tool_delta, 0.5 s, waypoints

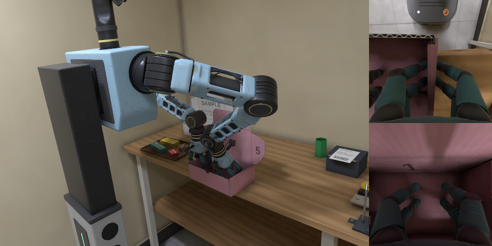R 129 584 1063, 31 91 29, 67 1 -74, 40, tips 19 -28 131, 19 28 131, -19 27 131, -19 -30 131. L 15 583 1155, 1 100 1, -67 1 75, 5, tips 19 12 128, 19 -9 127, -19 -9 127, -19 12 128. Base. Camera 1410, -3 31 95, 100 10 0

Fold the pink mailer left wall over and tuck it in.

R495501510499501500501t500500500i500500500m500505502r500490502 L498500499500500500495t500488496i500521490m500519491r500478490
